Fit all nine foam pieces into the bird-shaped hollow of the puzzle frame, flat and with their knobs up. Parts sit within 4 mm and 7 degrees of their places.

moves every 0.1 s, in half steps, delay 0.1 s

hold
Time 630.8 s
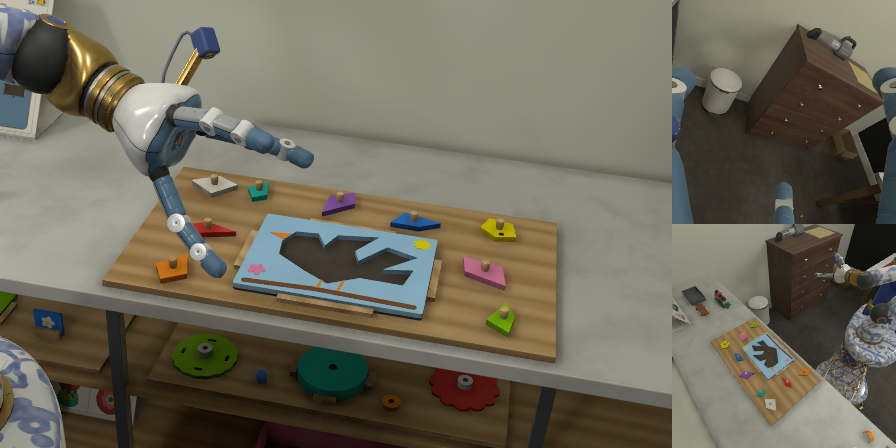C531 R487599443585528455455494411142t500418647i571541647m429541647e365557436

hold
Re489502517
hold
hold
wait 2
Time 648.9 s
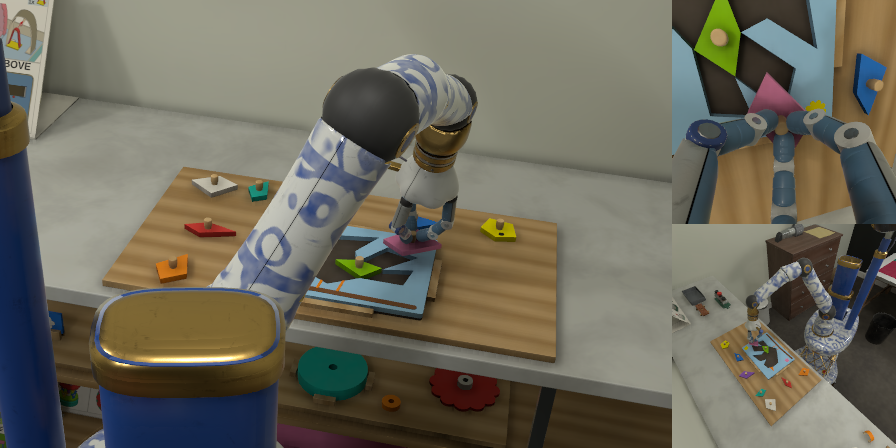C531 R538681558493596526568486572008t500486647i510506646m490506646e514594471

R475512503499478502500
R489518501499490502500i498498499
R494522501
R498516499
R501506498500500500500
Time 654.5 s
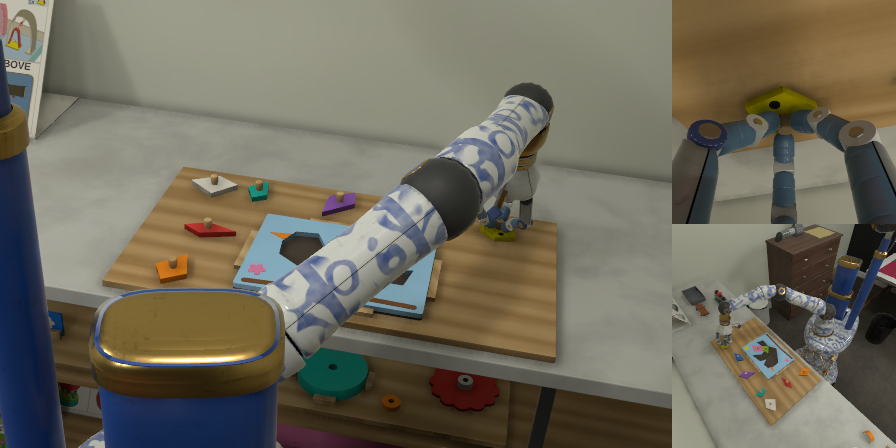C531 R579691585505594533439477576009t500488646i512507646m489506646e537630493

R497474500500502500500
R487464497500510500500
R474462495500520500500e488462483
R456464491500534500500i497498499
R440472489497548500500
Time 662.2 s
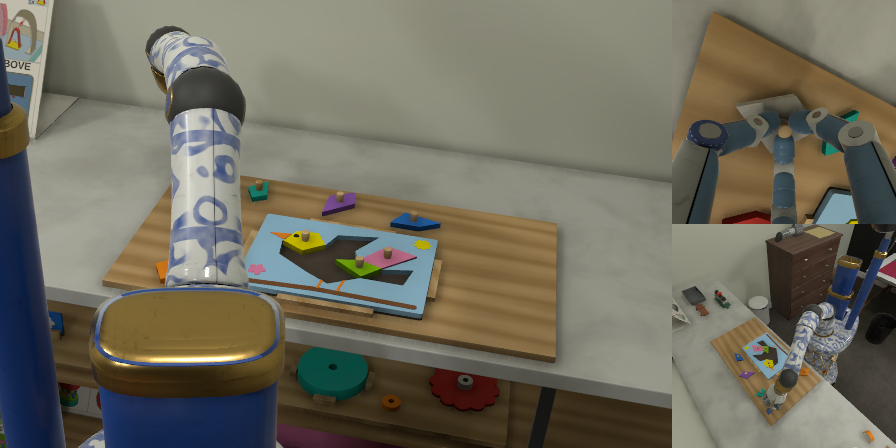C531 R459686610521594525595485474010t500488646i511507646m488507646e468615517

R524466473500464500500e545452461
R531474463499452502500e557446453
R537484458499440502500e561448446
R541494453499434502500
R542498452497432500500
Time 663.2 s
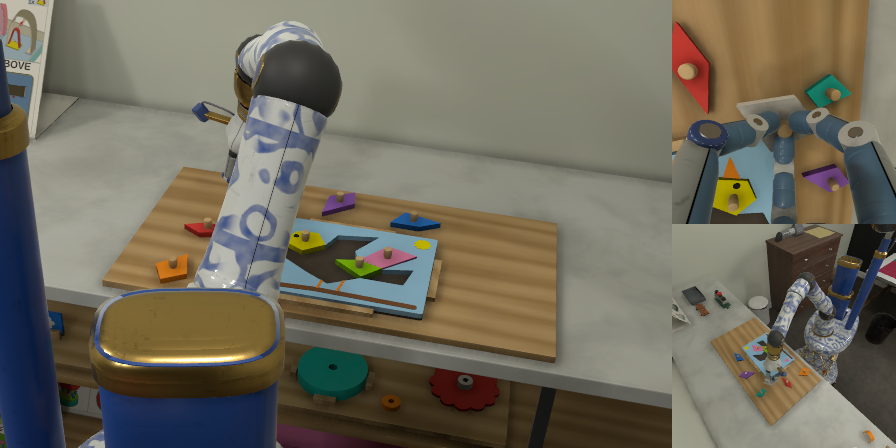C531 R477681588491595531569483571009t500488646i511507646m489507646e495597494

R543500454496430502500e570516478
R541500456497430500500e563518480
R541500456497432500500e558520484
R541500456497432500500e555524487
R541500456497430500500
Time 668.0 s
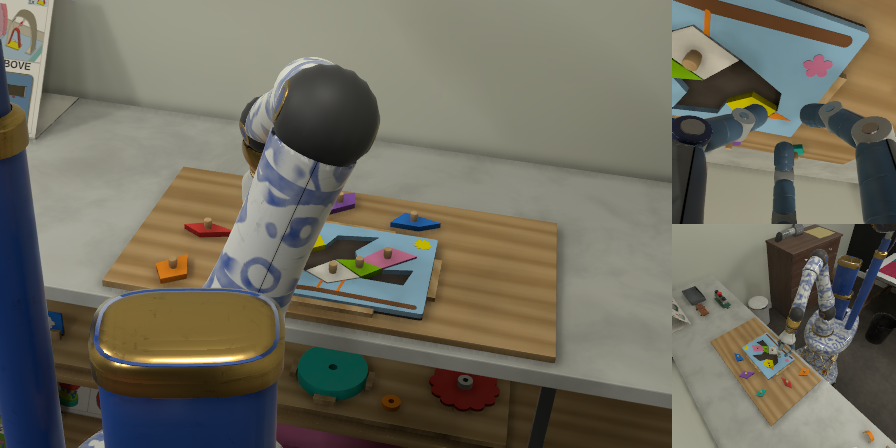C531 R485680551503588548410482539031t500476647i521512647m479512647e502586453

R400500499480514533500
R404496497456512537500
R417502497443510535500
R432512496437506530500
R445520496441504525500
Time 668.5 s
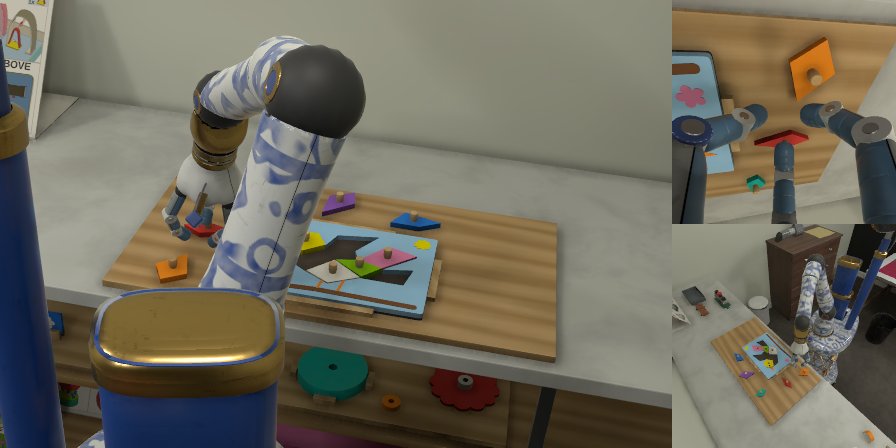C531 R459680550482596521423473558031t500476647i521512647m479512647e499587465

R461528498452502516500
R474526498467500510500
R488514499
hold
hold
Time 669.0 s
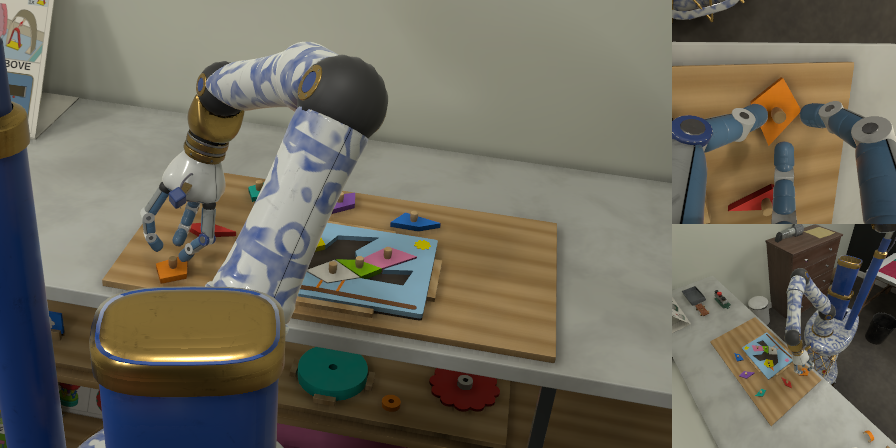C531 R451686548471595491426485566031t500476647i521512647m479512647e507598488

hold
hold
R498512499500502500500t500502500i498499500m502499500
R496524499498502499500t500507500i493496500m506496500
R497528500t500512500i490494500m510494500
R499526502t500504499i495497498m505497498
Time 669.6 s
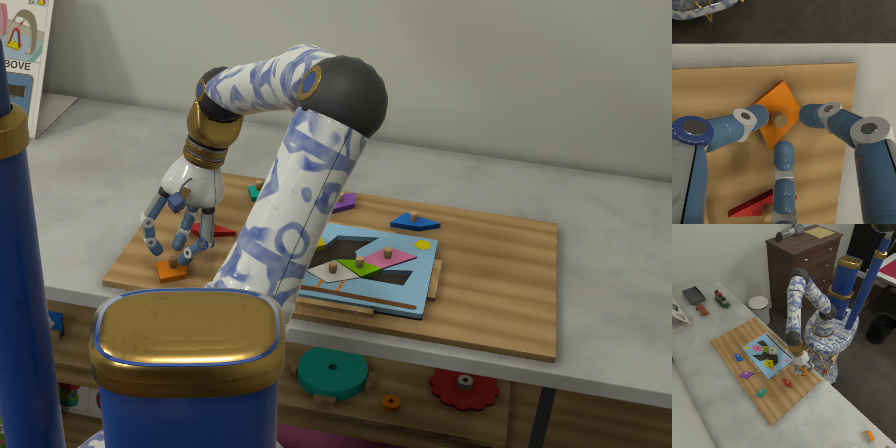C531 R451688548472595491427485567027t500478647i519511647m481511647e507599489

R500514500t500501500i498499500m502499500
Rt500503500i497499500m503498500
Rt500503500i496498499m504498499
R500502500t500503499i495497498
Rt500503499i495497498m504498498
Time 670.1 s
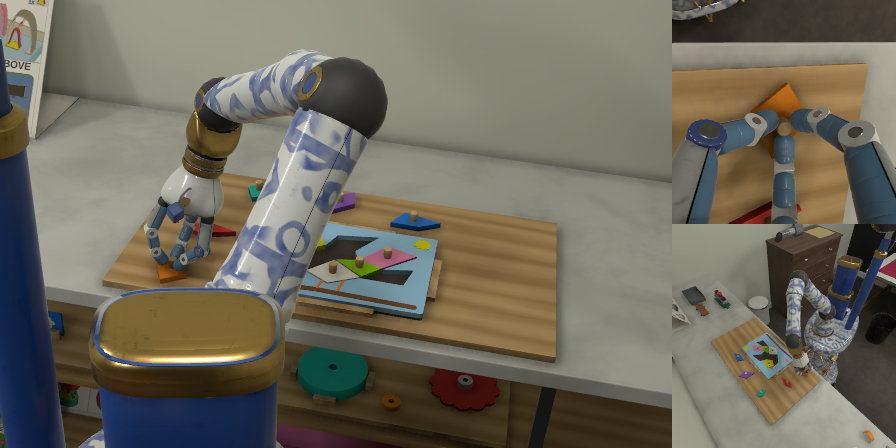C531 R451692548472595491427485567011t500487646i512507647m488507646e507600491

hold
R500498500i496498498m503498499
R500486500
R502474501
R506464502503510500500
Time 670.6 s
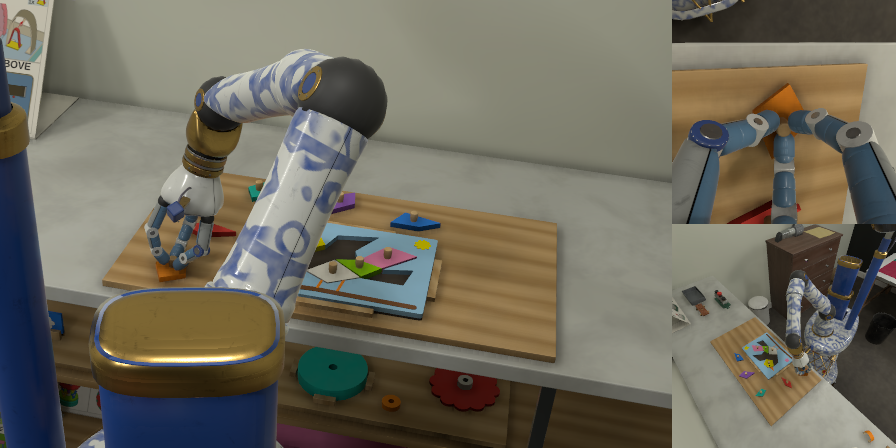C531 R450691548472596491427485567009t500487646i511506646m489507646e507599490

R512462504501522498500
R519466505500536500500
R530474508500548500500t500503498i498498499
R536486505500558500500
R539496505498564499500
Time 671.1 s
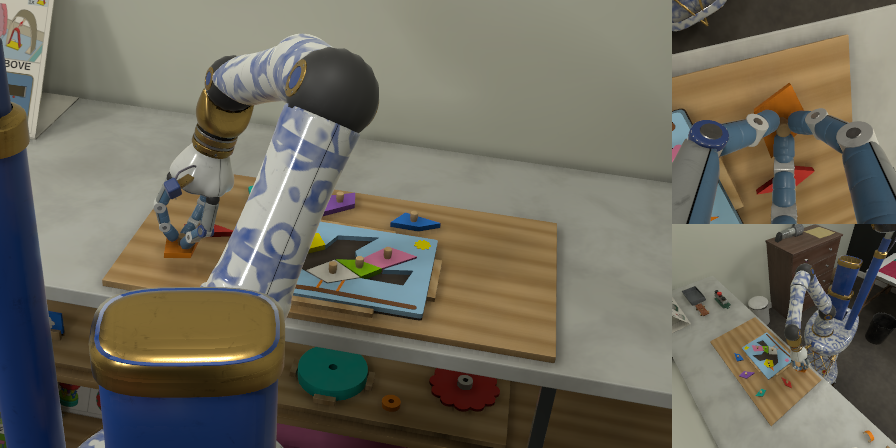C531 R455682550471596499446485583009t500487646i510506646m489506646e503593481

R539500505498566499500
R539500502500568497500
R539498502500568497500
R539498502500566497500
R540500500500566497500
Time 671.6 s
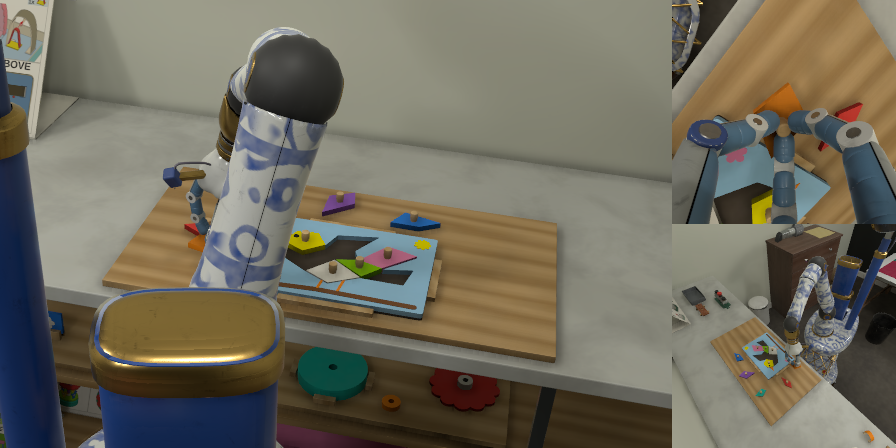C531 R466681551477596516506485599009t500487646i511506646m489506646e493586470

R540500500498566499500
R539500502498568499500
R538500504498568499500
R536498505500566497500
R538500506500566497500
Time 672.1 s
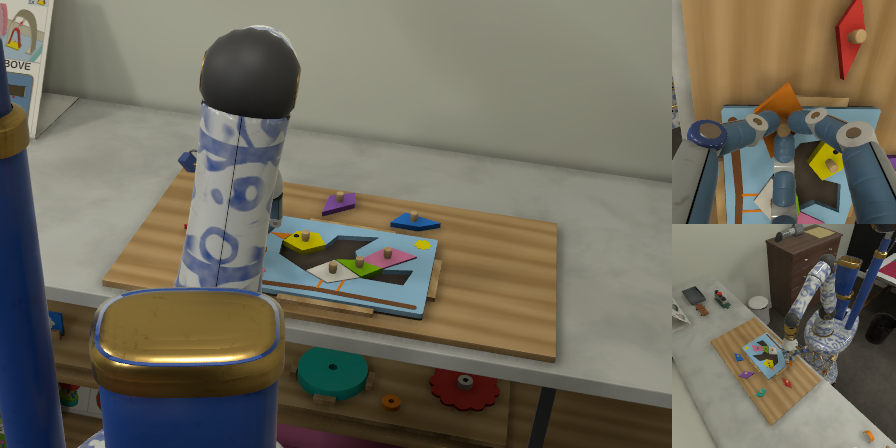C531 R477681552490596525564486576009t500487646i511506646m489506646e483583465

R538500506498568499500
R538500509498568499500
R538500509498568499500
R538500506498568499500e515506517
R538500506498568499500
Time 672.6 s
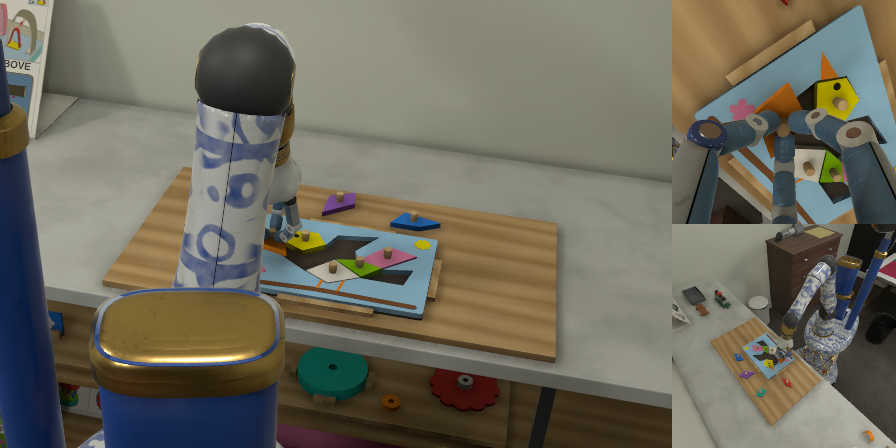C531 R488681554507597525596487523009t500487646i511506646m489506646e483583467

R538500509498568499500
R537500511500568500500
R538500509500566500500
R534498506498558499500i499497499m502497499
R526500505498546499500
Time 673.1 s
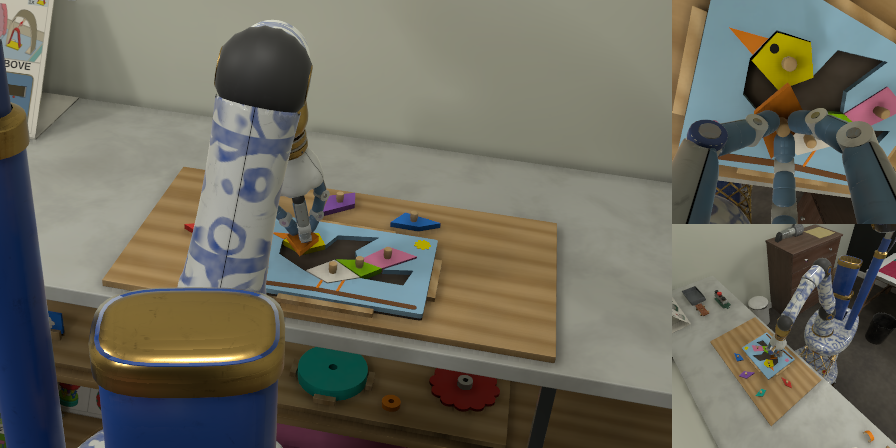C531 R499681556519597516592488461009t500487646i511506646m490506646e487586474

R519506505500532500500
R512512504500520500500
R506518502500510500500
R500522500
R500514500
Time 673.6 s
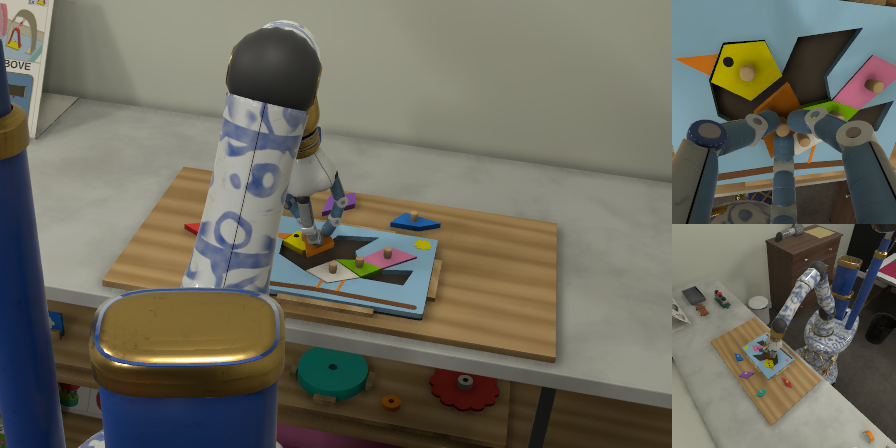C531 R504684557522597509577489438009t500487646i511506646m490506646e489588479

hold
hold
R500504497503502500500
R499508494506504499500
R500510497
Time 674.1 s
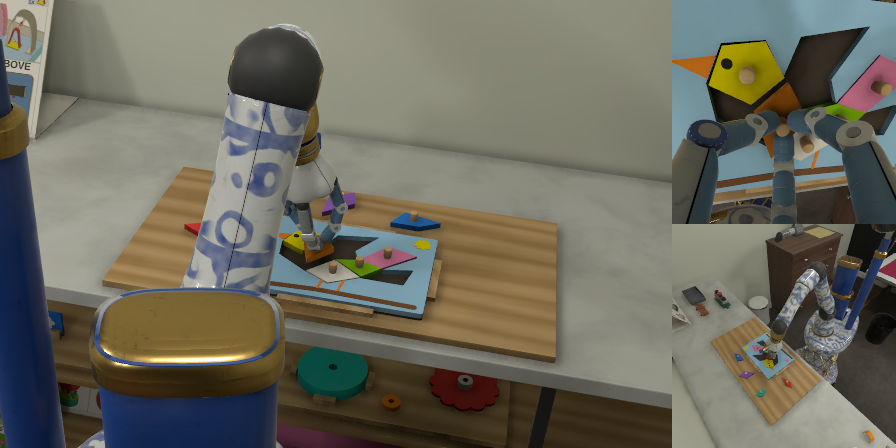C531 R504686557522597510577489437009t500487646i511506646m490506646e489588479

R498514499
R500514500502500501500
R500510500
R500510500500498500500
R500510500
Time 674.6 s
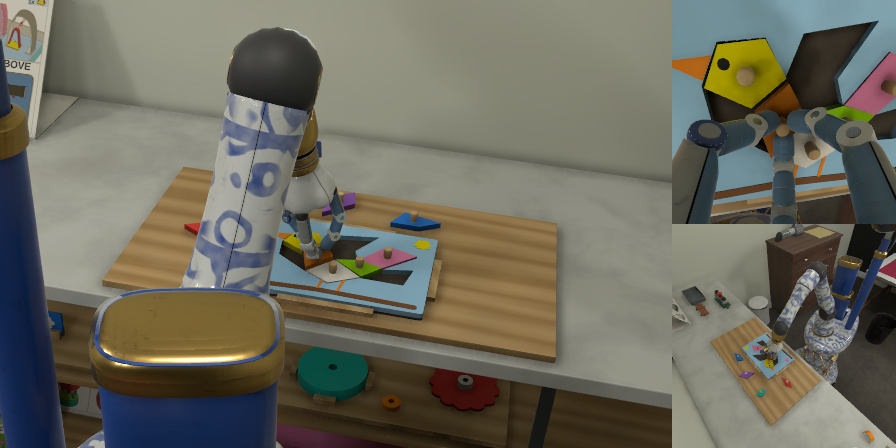C531 R503689557522597512576491436009t500487646i511506646m490506646e489588479

R500506500500498500500
hold
hold
Rt500502499i499499499m501499499
R500498500t500499500i499500500m500500501
R500494500i501500500m499501500
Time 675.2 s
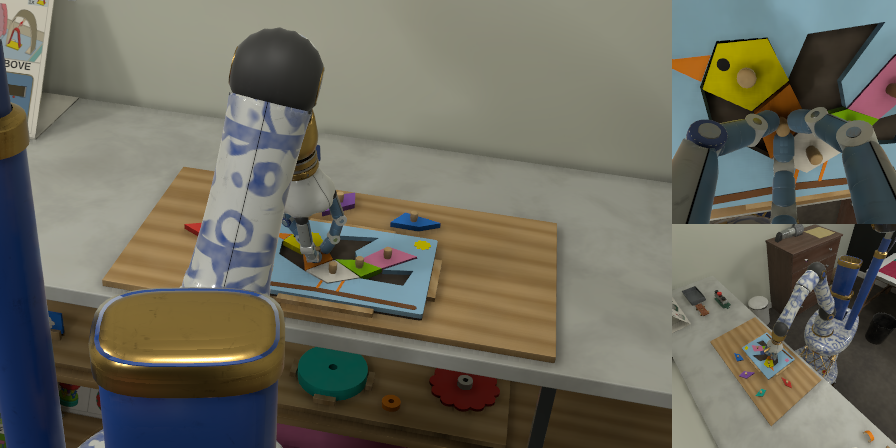C531 R503690557522597512577490437009t500487646i511506646m490506646e490588480

R500490500t500498500i502501500m498501500
R500478500t500498500i503501500
R499466502503500500500t500497500i503502500m497501500
R492464514512496501500t500492500i508505500m492505500
R484470531525490504500m492505500
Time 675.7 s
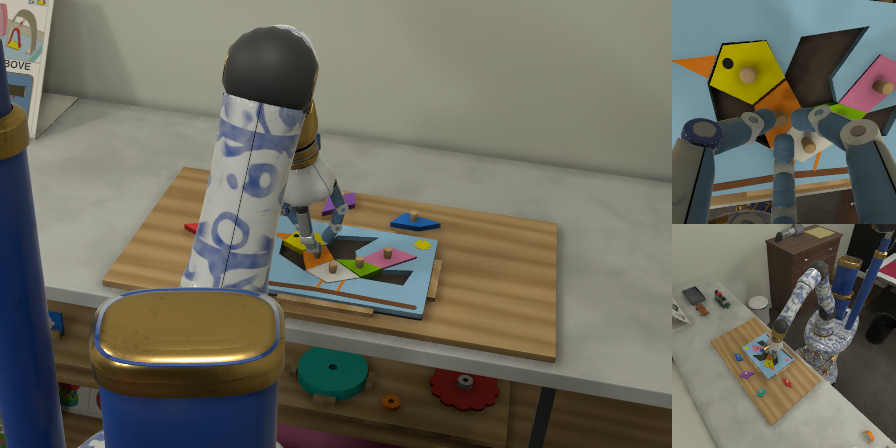C531 R503685557522597514577492437015t500483646i514507646m487507646e488587478

R475478556542482507500t500494500m493504500
R463486575553476510500e501494478
R454492593548474509500
R450498605538474506500
R444500613512476497500
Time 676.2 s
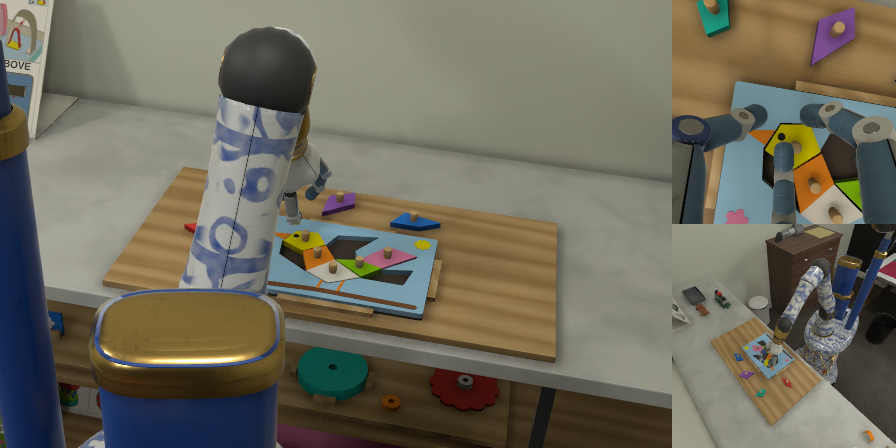C531 R493680578509585551588518455031t500476646i521511646m479512646e488586474

R442500615487480487500
R447506605466488479500i500501500
R456514587456492472500
R465524562462496474500
R478528539473498479500e466578587
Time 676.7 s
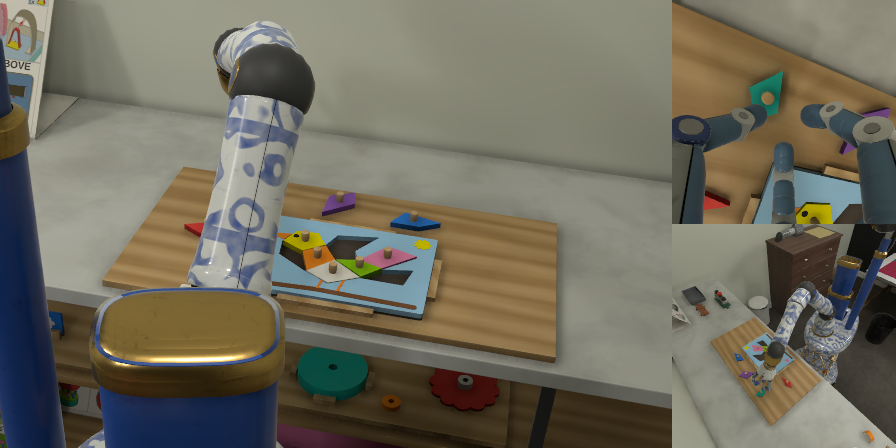C531 R480682604516593532594495466032t500476646i521512646m479512646e487602503

R489518517484500488500
R496508505
hold
hold
R499512502503500500500t500502500i499499500m502499500
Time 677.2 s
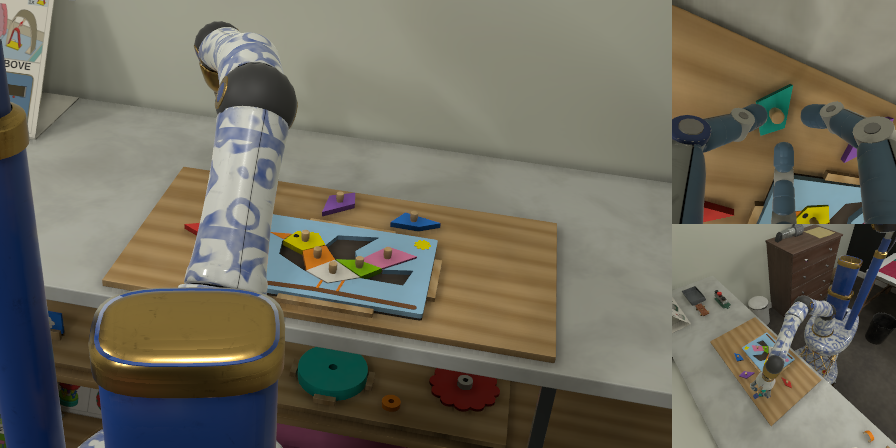C531 R478685607523595523593485467032t500476646i521512646m479512646e482613515

R500524500t500507500i494496500m507496500
R502528501t500511500i491494500m510495500
R502524501t500508500i493496500m507496500
R500514500t500503499i496497498m504498498
Rt500501500i499499500m501499500
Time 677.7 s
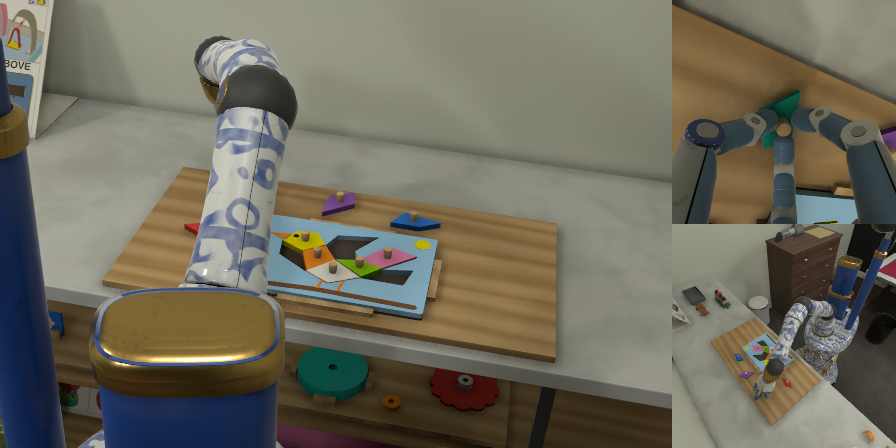C531 R478691607523594524593485467013t500486646i513508646m488508646e483614516

Ri499499500m501499500
Rt500502500i497498499m503498499
R500502500
Rt500502499i496498498
R500500500m503498499
R503488500
R504474498
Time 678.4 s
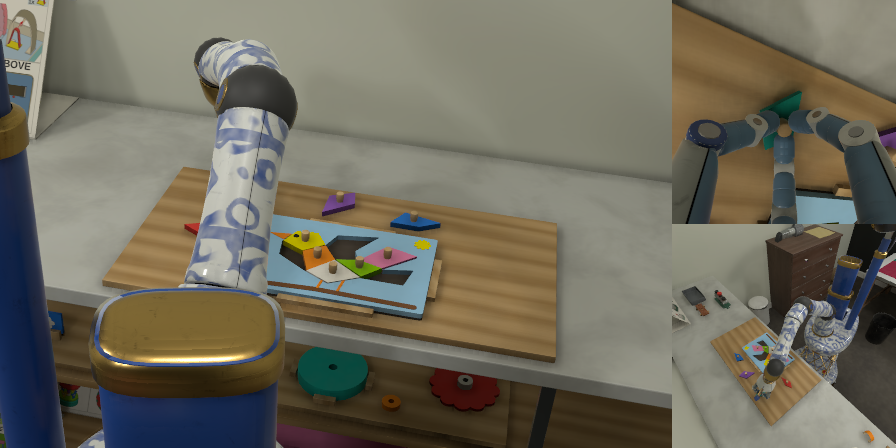C531 R478691607523594524593485467010t500487646i511506646m489507646e482614516

R511464486499490502500i498499499
R519462472499478502500
R535466454499464502500
R549474437497450500500
R558484424496438502500e567450416
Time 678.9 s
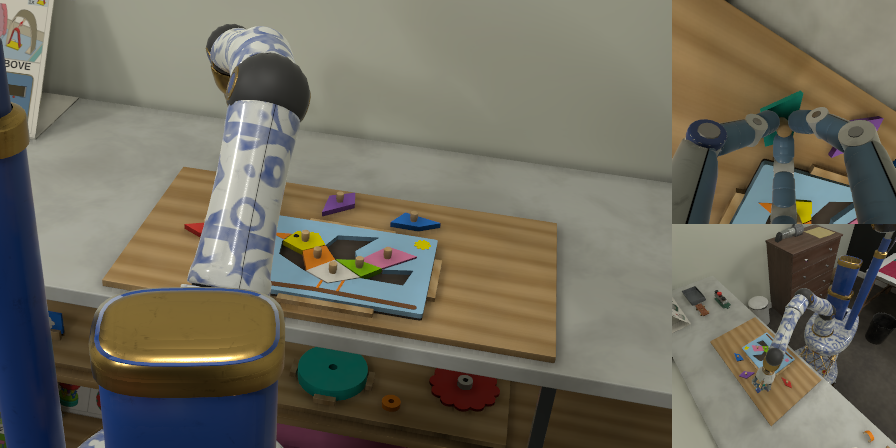C531 R483683601519594527597485482010t500487646i511506646m489506646e488606507

R566494417496432502500
R570498415494430501500
R566498414494430501500
R567500416493430502500e566492424
R566500417493432502500e568502431
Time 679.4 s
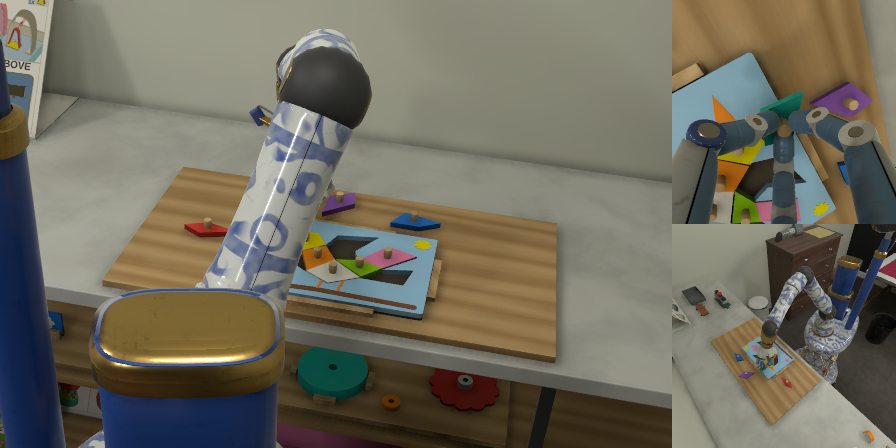C531 R499681580502595531589484543009t500487646i511506646m489506646e504594484

R558500428496440502500e558508441
R545500444497450500500e547512455
R533506460497464500500
R522512474496478502500
R510518487497490500500
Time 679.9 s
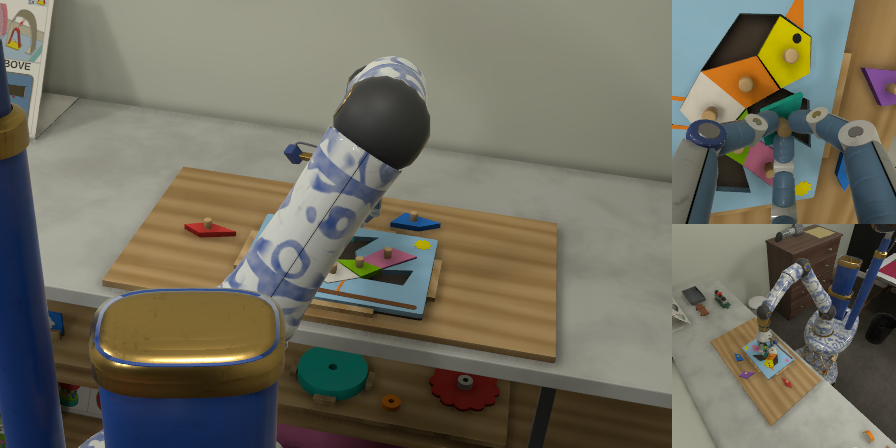C531 R513682562489596526557485581009t500487646i511506646m489506646e517596469

R502522497
R498514499
R500504500
hold
hold
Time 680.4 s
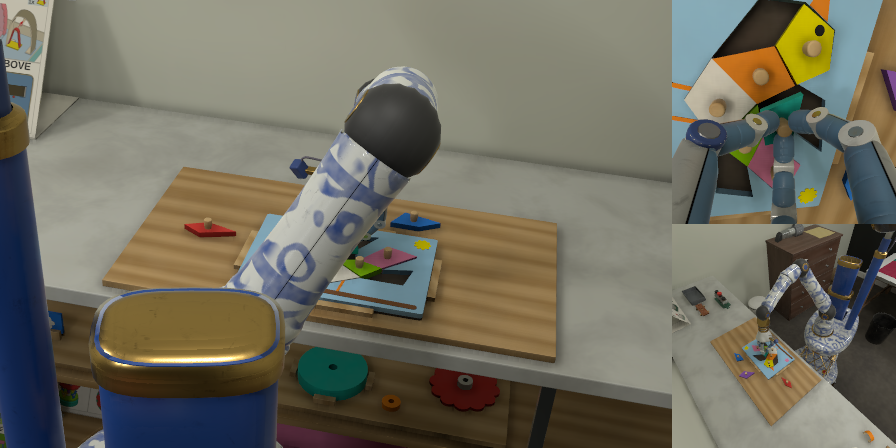C531 R514685560488596524553486584009t500487646i511506645m489506646e519597469

R500500500
hold
R497504500498500496500
R496508502497498490500
R496512502
R498514499500500497500m503499498
R501512498
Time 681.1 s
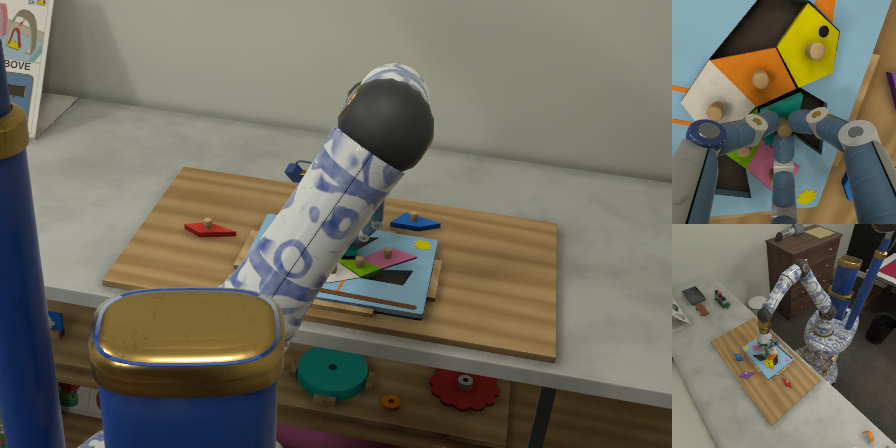C531 R514687561492597523552485584009t500487646i511506645m489506646e518597471

R500510500
R500512500
R498510499i499499500
R498506499
Rm503498499
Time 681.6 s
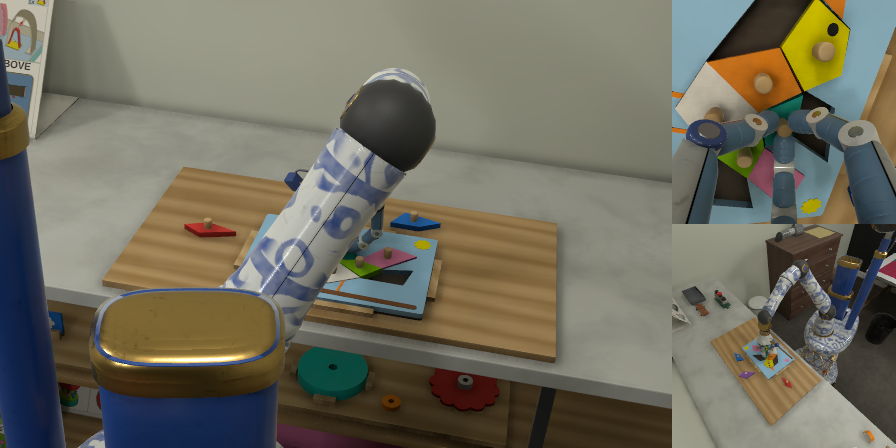C531 R514690560492597523552485584009t500487646i512506646m489506645e518597472

Ri497498499
hold
Ri498499499m502498499
Rt500501500i499500500m501500500
R500498500t500499500i501501500m499500500
R500494500t500498500m499501500
R500490500t500497500i502501500m498501500
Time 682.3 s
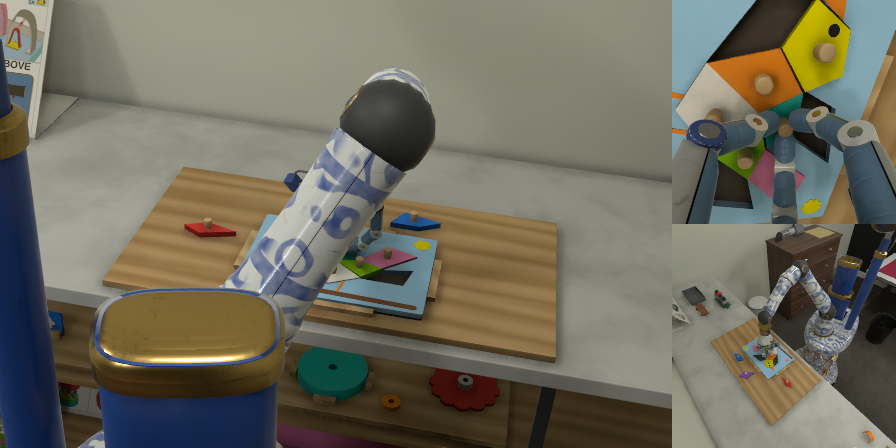C531 R514691560492597523552485584010t500487646i512506646m489507646e518597472

R501478498t500497500i503502500m498502500
R497466500501500498500t500494500i506503500m494503500
R482464504510500493500t500492500i507504500m492504500
R461468508521502489500t500493501
R435474513534506486500i503503500m495502501e420454466
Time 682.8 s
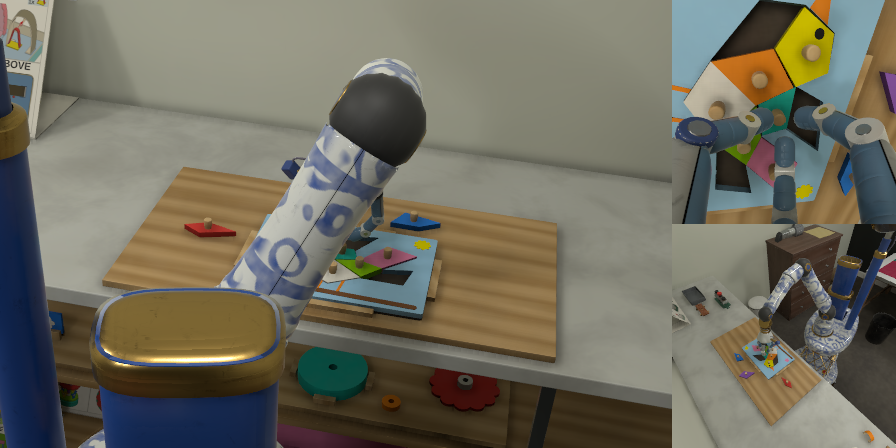C531 R512684561494596526551481584023t500480646i518509646m484510646e514594469

R410482519541506483500e395452470
R393492524537504491500
R384500529526502502500
R383500534507500513500
R385500538490498520500
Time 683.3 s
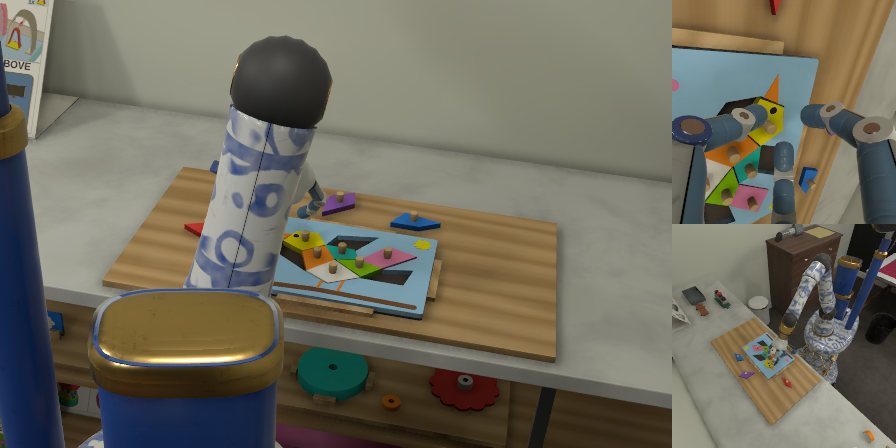C531 R488680567504584553552453571031t500476646i521512646m479512647e490584465

R400506534475496523500
R420514529466496522500
R443524522469496514500e542546583
R463528515478496509500
R482518507489498504500
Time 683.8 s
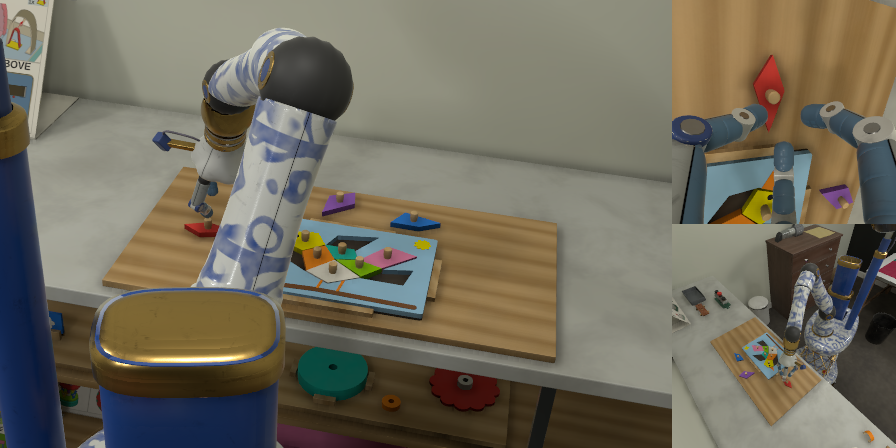C531 R463683575488593534557478579031t500476646i521512646m479512647e498592484

hold
R500500500
hold
R500502500t500503500i498499500m503499500
R500512500499500502500t500508500i493496500m508496500
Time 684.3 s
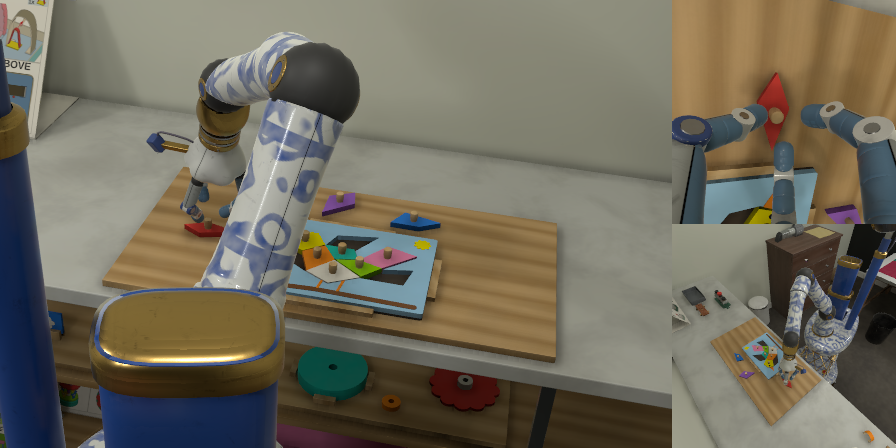C531 R461685576486595529556483581031t500476646i521512646m479512647e499595488

R499524502499502502500t500512500i490494500m510494500
R499528502t500502500i499499500m502499499
R498524499500500500500t500504499i496497498m505497498
R501514498t500503500i497498500m503498500
Rt500503499i496498499m503498499
